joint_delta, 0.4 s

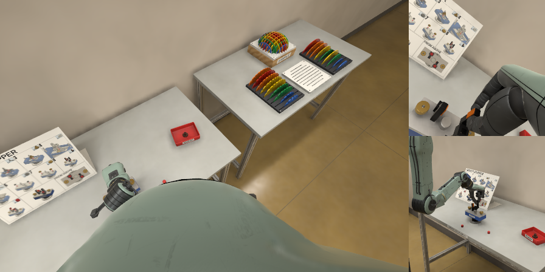R joints -46 -9 114 -17 -61 23, 429 313 173, 15 8 -99, 89 43 17, 1, tips 19 41 148, 22 68 150, 8 54 76, -13 51 67. Torso joints 842. Base. Camera 98 -10 988, 53 -8 -85, -15 -99 0

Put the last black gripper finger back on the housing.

R494504488483497531499t501512496i502487495m500500500r500500500 B500500500
